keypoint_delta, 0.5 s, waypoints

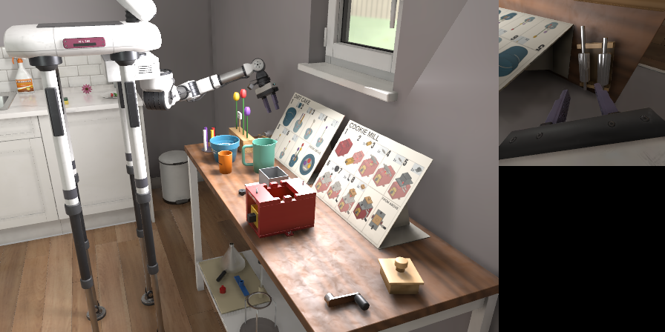R 112 557 2060, 31 88 -34, -66 46 59, 46. Base. Camera 716, 0 39 92, 100 1 0

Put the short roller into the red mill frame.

R483567509483499483501500499 B500500500
